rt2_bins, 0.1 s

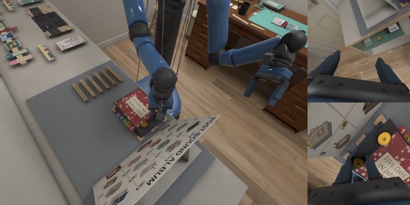R 579 133 84, 0 0 -100, 38 -93 0, 36. L 460 494 225, 69 -15 -71, -69 -45 -58, 94. Base. Camera 926 172 670, -56 -10 -82, -30 95 8

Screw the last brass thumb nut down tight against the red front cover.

0 128 128 128 128 128 128 215 128 128 128 128 128 128 0 128 128 128
